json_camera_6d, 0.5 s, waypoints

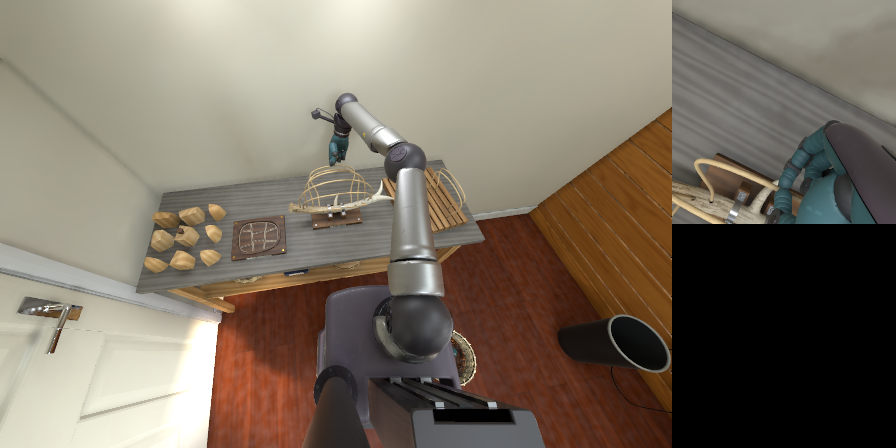R -19 -228 907, -14 96 23, -11 -25 96, 0, tips 18 37 106, 19 52 108, 7 44 67, -10 42 60, -22 40 54. Base. Head 0 60. Camera 865, 0 -50 -87
{"arm": {"position": [-0.019, -0.228, 0.907], "rotation": [-0.984, -0.110, -0.142, -0.112, -0.247, 0.962], "gripper": 0.000, "thumb": [0.018, 0.037, 0.106], "index": [0.019, 0.052, 0.108], "middle": [0.007, 0.044, 0.067], "ring": [-0.010, 0.042, 0.060], "little": [-0.022, 0.040, 0.054]}, "base": [0.000, 0.000, 0.000], "head": [0.001, 1.048]}

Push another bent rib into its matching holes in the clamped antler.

{"arm": {"position": [-0.017, -0.210, 0.912], "rotation": [-0.984, -0.110, -0.142, -0.111, -0.247, 0.962], "gripper": 0.000, "thumb": [0.018, 0.040, 0.105], "index": [0.019, 0.049, 0.106], "middle": [0.007, 0.044, 0.066], "ring": [-0.010, 0.042, 0.059], "little": [-0.021, 0.040, 0.054]}, "base": [0.000, 0.000, 0.000], "head": [0.001, 1.047]}
